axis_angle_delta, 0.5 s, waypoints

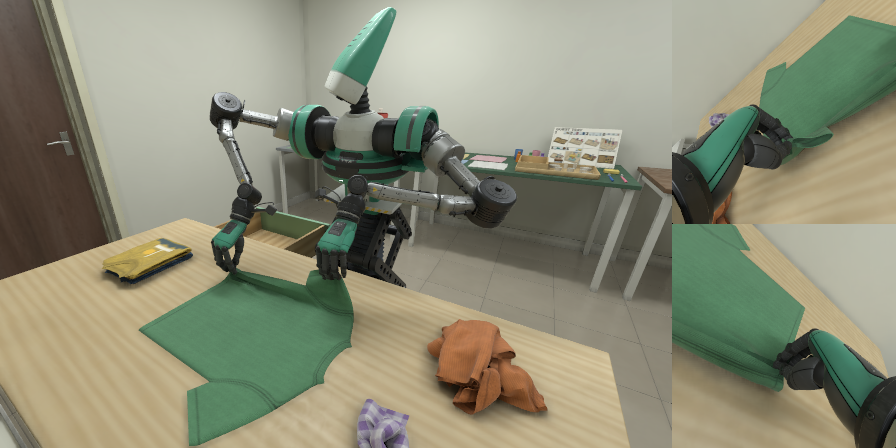R 503 -158 824, 0 0 -100, 100 1 0, 0, tips 17 54 119, 25 54 126, 4 53 125, -12 48 122, -28 50 109. L 450 145 877, -1 0 -100, -100 0 1, 0, tips 18 -48 121, 23 -59 127, 4 -52 124, -12 -49 122, -27 -50 110. Base. Camera 1004 519 1286, -78 -50 -38, -54 84 -1

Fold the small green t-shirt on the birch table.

right position: 0.0 -0.1 0.1; thumb: 0.3 1.9 -1.2; index: -0.5 -1.9 -1.0; middle: 0.1 -0.9 -0.5; ring: 0.0 0.0 0.0; little: 0.0 0.0 0.0
left position: 0.0 0.0 0.1; thumb: 0.2 -2.4 -1.4; index: -0.3 2.5 -1.2; middle: 0.0 0.6 -0.4; ring: 0.0 0.0 0.0; little: 0.0 0.0 0.0
base: 0.0 0.0 0.0
